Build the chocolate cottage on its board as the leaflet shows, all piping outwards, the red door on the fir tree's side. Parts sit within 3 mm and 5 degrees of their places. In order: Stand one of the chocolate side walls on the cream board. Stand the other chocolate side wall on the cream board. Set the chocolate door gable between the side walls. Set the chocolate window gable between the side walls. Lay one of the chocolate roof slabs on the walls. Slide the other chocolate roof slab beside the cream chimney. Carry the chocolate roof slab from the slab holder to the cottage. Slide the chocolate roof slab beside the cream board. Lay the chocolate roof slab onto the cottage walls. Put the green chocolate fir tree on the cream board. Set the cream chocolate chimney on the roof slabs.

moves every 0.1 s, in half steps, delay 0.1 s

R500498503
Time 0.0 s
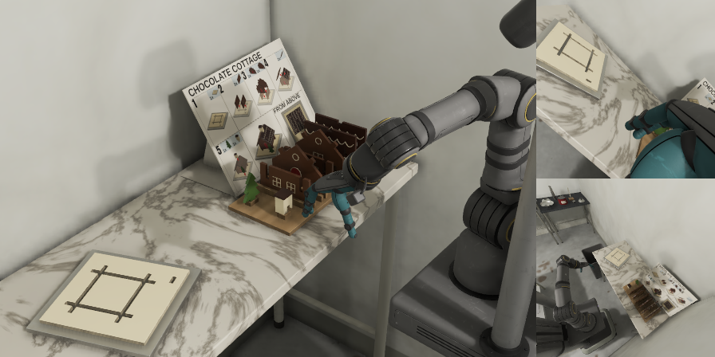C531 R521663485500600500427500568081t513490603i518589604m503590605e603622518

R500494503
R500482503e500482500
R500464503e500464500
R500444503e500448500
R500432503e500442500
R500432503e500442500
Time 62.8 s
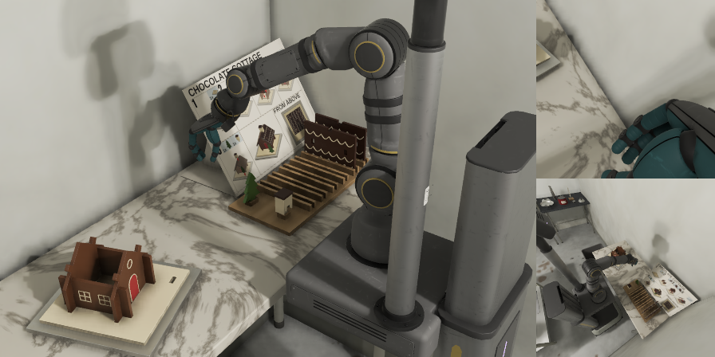C531 R463680574503600499410503544017t513524604i518554605m503554605e545601526

R625508618500586500500
R625510618500590500500
R627510619503590500500
R625510621503590500500
R625512621503590500500
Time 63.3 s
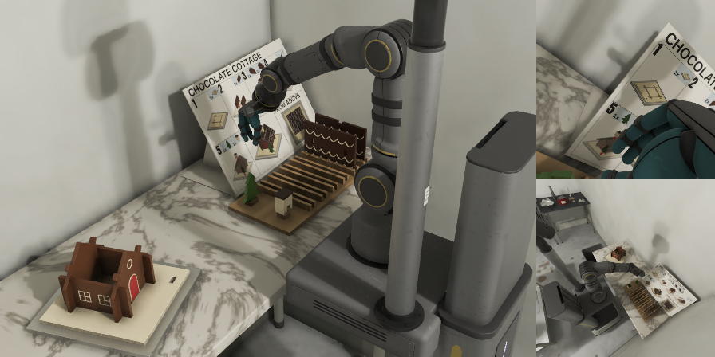C531 R485681594502600497443503582017t513524604i518554605m503554605e550600524

R625514621503590500500
R625514621503592500500
R625516621504592499500
R625518621504590499500
R625520621504590499500
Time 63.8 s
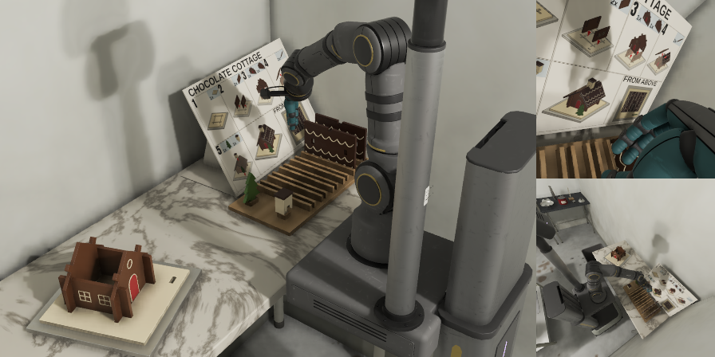C531 R512684619499600498506502600017t513524604i518554605m503554605e547601531

R624522619504586499500
R619524615504580499500
R609526606504562499500
R595528592504544499500
R571528568
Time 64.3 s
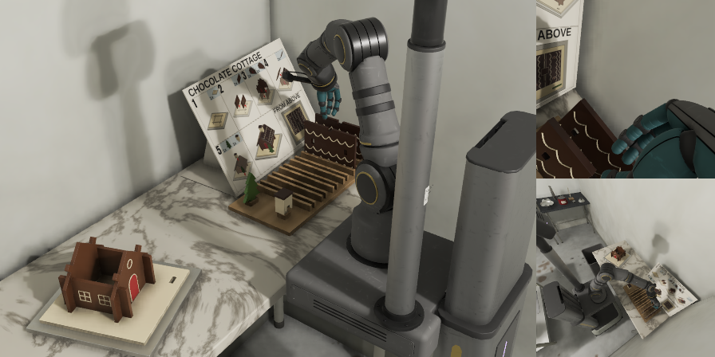C531 R535689641499600499556501583017t513524604i518554605m503554605e540607547

R543528544501512499500
R520520522
hold
hold
hold
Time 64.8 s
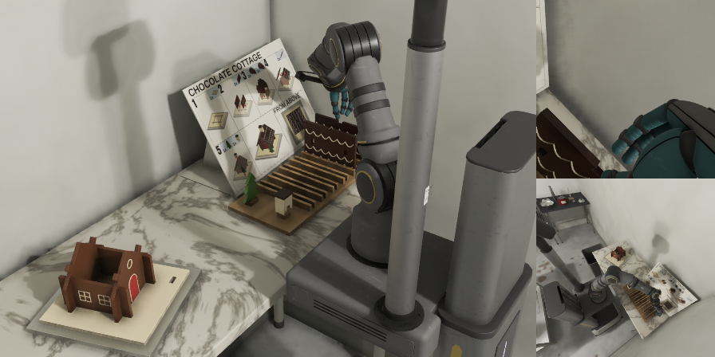C531 R543693648500600500562501579017t513524604i518554605m503554605e538611555

hold
hold
hold
R497500500
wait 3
R499510499
R500524497
R500546497
R501564499
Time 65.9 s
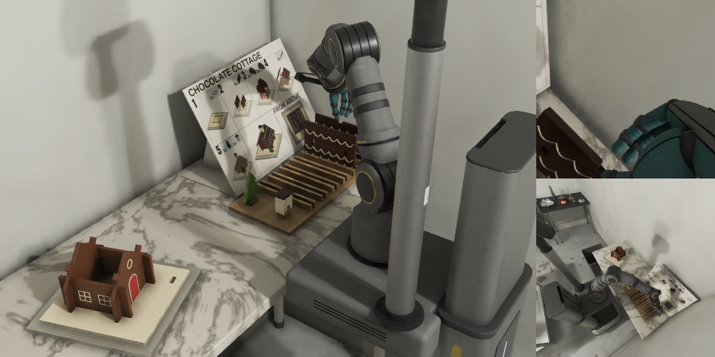C531 R543694647500600500562500579017t513524604i518554605m503554605e538612556

R500572500
R500572500
R500558500
R500544500
hold
